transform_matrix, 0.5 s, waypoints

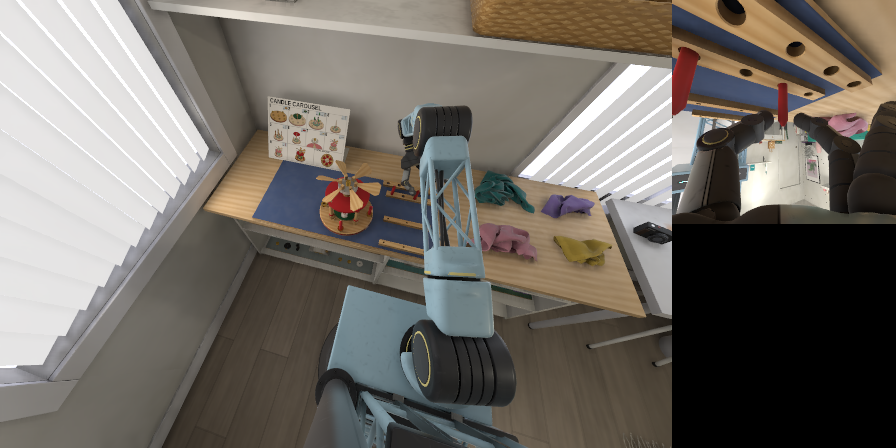R 748 28 84, -60 -41 -69, 53 -85 4, 27, tips 0 -26 176, 30 122 159, 0 24 178, -30 124 157. Base. Camera 6 221 898, 49 13 -86, 26 -96 0
matrix: 0.600 0.532 -0.598 0.748 0.341 -0.846 -0.410 0.028 -0.723 0.042 -0.689 0.084; gripper: 0.027; thumb: 0.000 -0.026 0.176; index: 0.030 0.122 0.159; middle: 0.000 0.024 0.178; ring: -0.030 0.124 0.157
base: 0.000 0.000 0.000

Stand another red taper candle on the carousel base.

matrix: 0.604 0.533 -0.593 0.748 0.342 -0.845 -0.411 0.029 -0.720 0.045 -0.692 0.076; gripper: 0.026; index: 0.030 0.126 0.155; middle: 0.000 0.023 0.178; ring: -0.030 0.124 0.158
base: -0.001 0.000 0.000
